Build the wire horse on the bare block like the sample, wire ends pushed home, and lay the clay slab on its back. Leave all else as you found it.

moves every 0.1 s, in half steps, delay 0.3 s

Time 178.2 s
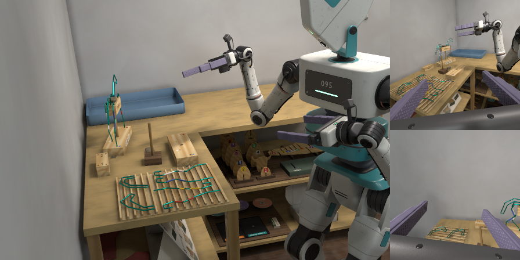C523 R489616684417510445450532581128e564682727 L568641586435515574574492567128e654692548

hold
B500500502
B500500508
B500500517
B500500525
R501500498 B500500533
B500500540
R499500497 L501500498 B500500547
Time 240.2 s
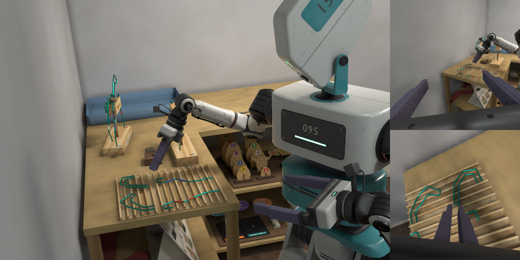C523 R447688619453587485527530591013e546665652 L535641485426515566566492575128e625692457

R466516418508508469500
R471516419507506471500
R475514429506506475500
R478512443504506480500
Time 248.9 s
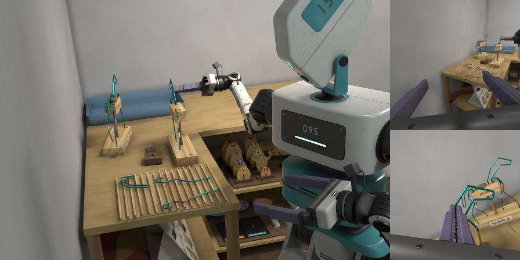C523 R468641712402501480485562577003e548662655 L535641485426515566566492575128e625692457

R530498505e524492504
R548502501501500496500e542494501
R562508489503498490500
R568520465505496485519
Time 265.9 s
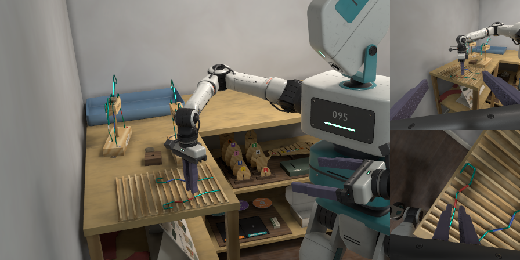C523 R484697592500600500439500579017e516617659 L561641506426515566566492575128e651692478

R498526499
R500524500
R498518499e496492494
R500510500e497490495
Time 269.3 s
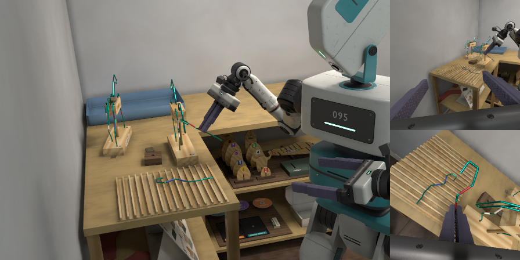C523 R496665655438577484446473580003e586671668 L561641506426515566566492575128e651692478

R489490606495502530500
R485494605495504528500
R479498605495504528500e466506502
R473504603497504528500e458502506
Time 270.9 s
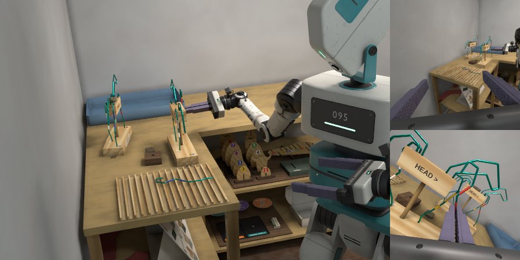C523 R475669722402504481481455587003e565676665 L561641506426515566566492575128e651692478

hold
R500500500
hold
hold
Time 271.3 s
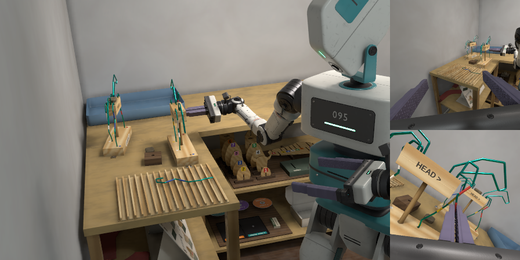C523 R471671720402500481483455588003e562677662 L561641506426515566566492575128e651692478

hold
R502502501
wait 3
R498500499501500498500
R499498497499500496500
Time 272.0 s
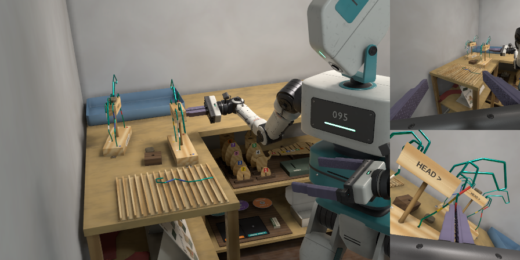C523 R472671720402500480483455588003e563677663 L561641506426515566566492575128e651692478

R499502497
R501506498
R500510500
R500510500
R500508500
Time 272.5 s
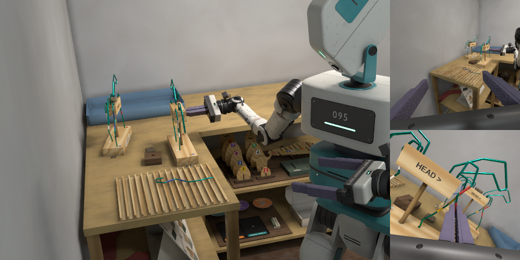C523 R471671720402502480482456588003e563677663 L561641506426515566566492575128e651692478

R500510500
R500512500
R500512500
hold
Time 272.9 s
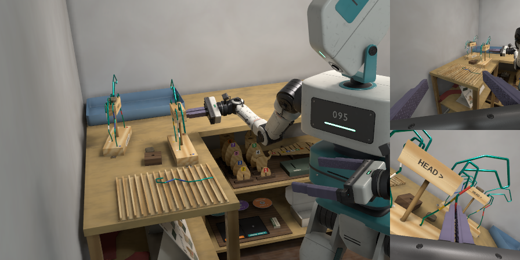C523 R471673720402502480482456588003e563677662 L561641506426515566566492575128e651692478

R500502500
hold
hold
R500506500
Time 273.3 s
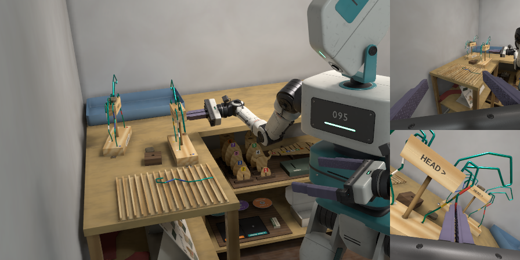C523 R471675720402502480482456588003e563678662 L561641506426515566566492575128e651692478

R500512500
R500516500
R500514500
R500508500
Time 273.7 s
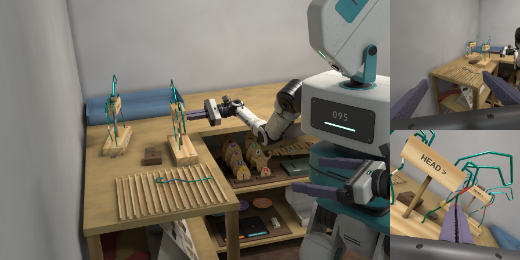C523 R471676720402502480482456588003e563678662 L561641506426515566566492575128e651692478

hold
hold
R499502502500500500510
hold
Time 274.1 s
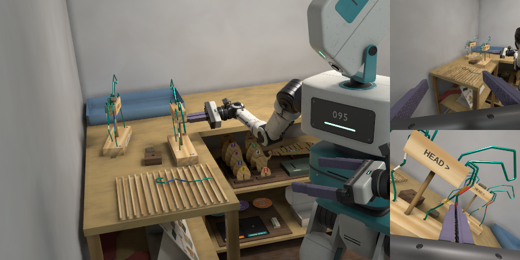C523 R471678719402501480482456588003e563678662 L561641506426515566566492575128e651692478

hold
hold
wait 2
R510498501
R528498503499502497500
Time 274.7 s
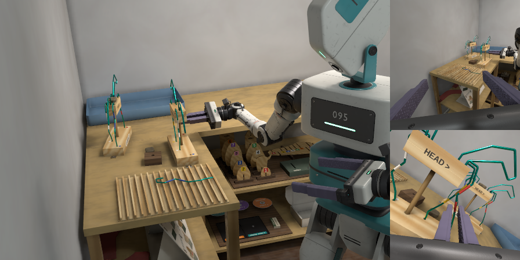C523 R471679720402501480482456588013e563678662 L561641506426515566566492575128e651692478

R542498499497502491500e529514488
R550496489493504481500e539520483
R545496479490508474504
R531500470487508469500
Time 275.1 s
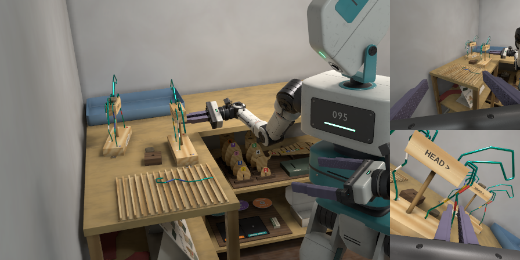C523 R474678720402502481482457588013e565678662 L561641506426515566566492575128e651692478

R518502464487508469500
R508504461487510469500
R504506455487510469500
R503506451487512469500e521502494
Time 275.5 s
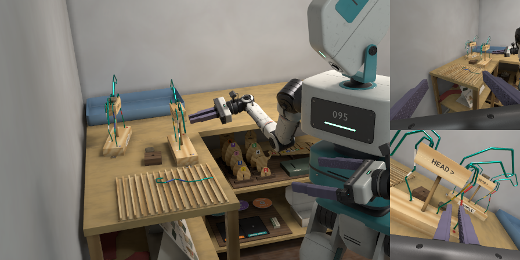C523 R483678716403520485479466592017e574683658 L561641506426515566566492575128e651692478

R500508448487512469500e516502497
R499512445487512469500e512498502
R500514441487514469500e509496505
R499514437487514469500e504494508
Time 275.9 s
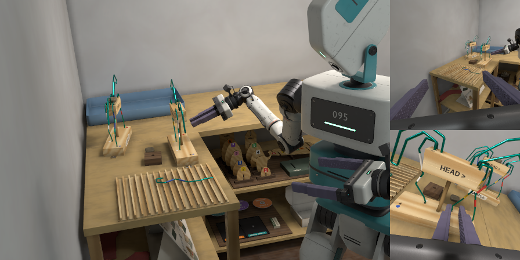C523 R485679706410542491481480596017e582684655 L561641506426515566566492575128e651692478

R498516434489516469500e497492510
R496516434489516469500e490490511
R495518429489516469500e481490515
R496518427489518469500
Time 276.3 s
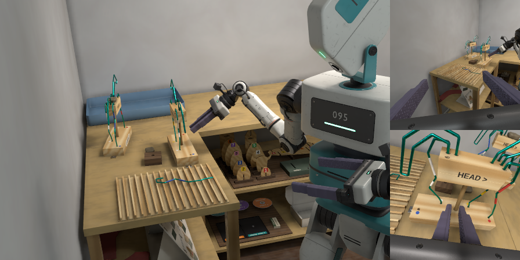C523 R485682693421562495488493599017e584684656 L561641506426515566566492575128e651692478

R495518425488520471500e471482524
R493518424488520471500e475464540
R493520424491520470500e471448552
R492520422491520470500e458440554
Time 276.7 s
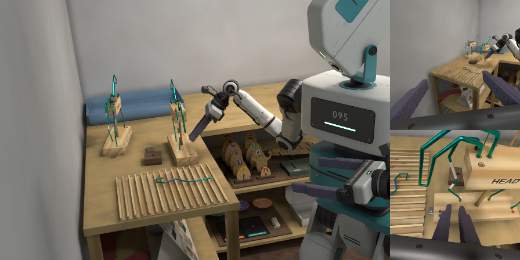C523 R484686678437578499501502600017e580682659 L561641506426515566566492575128e651692478

R488518420490520472500e442436549
R486518420490520472500e428430542
R484516419490522472500e416426532
R481516421492522472500e405434514
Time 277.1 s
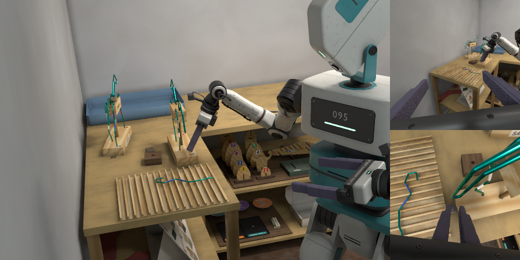C523 R482690661457590502518506598017e573671669 L561641506426515566566492575128e651692478

R480514426493520475500e406446497
R481510435495518477500e418442495
R484508445493516481500e432438495
R486508453495514484500
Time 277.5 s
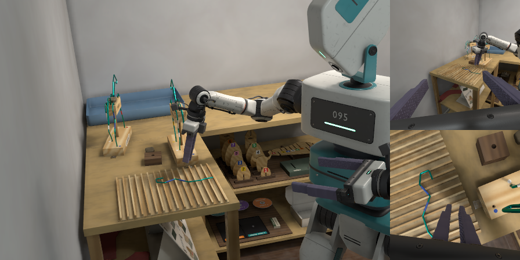C523 R479694643478597503535505594017e554656676 L561641506426515566566492575128e651692478

R487508462496512486500
R490506467497510491500
R495502477498506493500
R497500491
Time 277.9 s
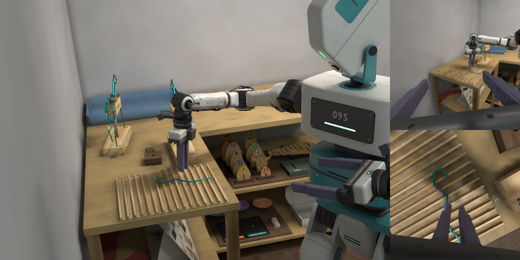C523 R475696631494600502547501588017e538643674 L561641506426515566566492575128e651692478

R499500497
hold
R500500500
R500506500
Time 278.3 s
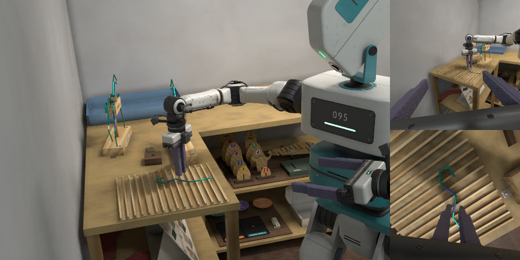C523 R473697626500600501551499586017e532638672 L561641506426515566566492575128e651692478

R500518500
R500526500
R500528500
R500526500
